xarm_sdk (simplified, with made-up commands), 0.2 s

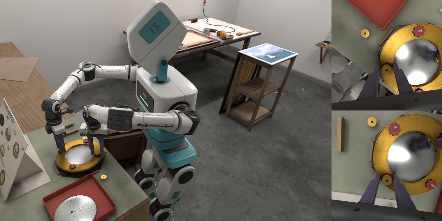R 555 -113 82, 0 1 -100, -25 97 1, 37. L 393 -15 83, 0 1 -100, 89 -46 0, 37. Base. Camera 533 903 969, -41 -72 -56, -89 45 7
right.set_servo_cartesian([554.6, -112.7, 81.9, 179.6, -0.1, -165.6])
right.set_gripper_position(249)
left.set_servo_cartesian([393.4, -15.2, 82.5, -180.0, -0.5, 62.5])
left.set_gripper_position(243)
base.move(0.0, 0.0, 0.0)

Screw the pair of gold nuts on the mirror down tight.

right.set_servo_cartesian([554.5, -112.7, 81.9, 179.8, 0.3, -159.6])
right.set_gripper_position(3)
left.set_servo_cartesian([393.2, -16.2, 82.5, -180.0, -0.5, 68.5])
left.set_gripper_position(0)
